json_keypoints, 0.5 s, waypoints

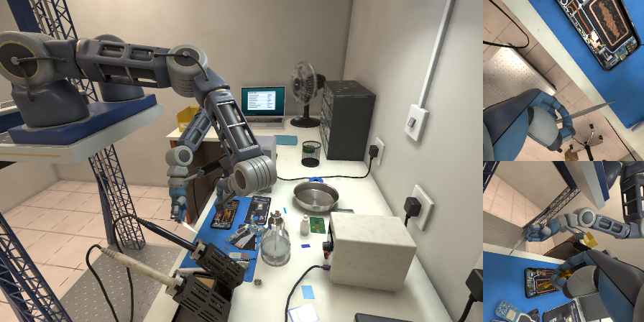R 631 -105 100, -14 16 -98, -68 71 21, 0, tips 20 36 102, 20 49 106, 4 41 103, -9 32 50. L 468 -118 24, 15 -94 -31, 10 -30 95, 0, tips 15 -31 90, 16 -42 92, 6 -37 58, -8 -35 50. Camera 813 -630 516, -21 87 -45, 98 20 -6
{"right": {"points": [648.0, -123.3, 217.1, 638.2, -111.7, 97.6, 624.7, -97.6, 101.8], "thumb": [19.6, 36.2, 101.7], "index": [20.2, 48.7, 105.7], "middle": [4.3, 40.6, 103.0], "ring": [-8.5, 32.1, 49.6]}, "left": {"points": [449.8, -5.4, 61.2, 468.6, -121.0, 33.0, 466.5, -114.9, 14.1], "thumb": [14.9, -30.9, 90.0], "index": [16.5, -42.0, 91.8], "middle": [5.7, -37.1, 57.6], "ring": [-8.4, -35.1, 50.5]}}

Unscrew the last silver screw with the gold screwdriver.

{"right": {"points": [655.0, -114.4, 213.2, 641.2, -107.1, 93.8, 623.5, -98.8, 98.1], "thumb": [15.5, 40.6, 100.1], "index": [18.5, 41.2, 103.1], "middle": [4.5, 40.8, 103.1], "ring": [-8.5, 32.0, 49.6]}, "left": {"points": [450.2, -5.1, 61.2, 468.5, -120.7, 33.0, 466.5, -114.7, 14.0], "thumb": [15.6, -34.0, 88.6], "index": [16.9, -39.0, 90.1], "ring": [-8.4, -35.1, 50.4]}}
